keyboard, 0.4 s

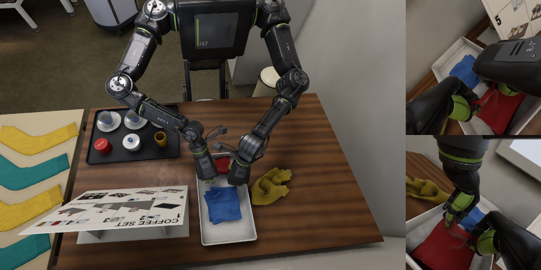R 48 747 187, 17 98 -7, 29 -12 -95, 0, tips 15 37 125, 23 49 125, 5 50 126, -12 47 122, -28 49 110. L 116 747 195, -5 95 32, 15 -31 94, 0, tips 17 -37 124, 23 -51 126, 4 -49 125, -12 -47 121, -28 -49 109. Base. Camera 802, 1 90 44, 100 -1 0

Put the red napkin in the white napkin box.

R> d1 f12 s10 i2 L> d1 f12 s9 i1 q1
